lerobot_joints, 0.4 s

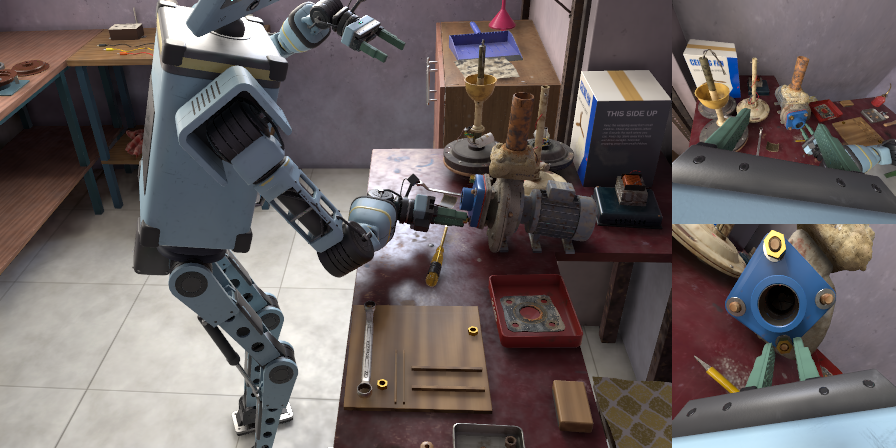R joints 50 17 -72 83 -46 -84 -140, 564 -147 833, 91 -39 -15, -8 -52 85, 27. L joints 65 55 -28 130 -110 57 14, 491 167 1180, 64 -67 -39, -72 -69 0, 90. Torso joints 473. Base. Camera -49 -1456 1773, 18 82 -55, 97 -25 -6
{"right_j1.pos": 49.7, "right_j2.pos": 17.1, "right_j3.pos": -72.4, "right_j4.pos": 83.4, "right_j5.pos": -45.9, "right_j6.pos": -83.8, "right_j7.pos": -140.4, "right_grip.pos": 25, "left_j1.pos": 64.8, "left_j2.pos": 54.8, "left_j3.pos": -28.3, "left_j4.pos": 129.5, "left_j5.pos": -109.7, "left_j6.pos": 57.3, "left_j7.pos": 14.3, "left_grip.pos": 82, "t1.pos": 473.0, "forward.pos": 0.0, "left.pos": 0.0, "turn_left.pos": 0.0}

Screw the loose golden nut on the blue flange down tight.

{"right_j1.pos": 53.1, "right_j2.pos": 18.1, "right_j3.pos": -77.4, "right_j4.pos": 83.5, "right_j5.pos": -42.3, "right_j6.pos": -86.3, "right_j7.pos": -158.3, "right_grip.pos": 25, "left_j1.pos": 64.8, "left_j2.pos": 54.9, "left_j3.pos": -28.3, "left_j4.pos": 129.5, "left_j5.pos": -109.7, "left_j6.pos": 57.3, "left_j7.pos": 14.2, "left_grip.pos": 82, "t1.pos": 473.2, "forward.pos": -0.1, "left.pos": 0.0, "turn_left.pos": 0.0}
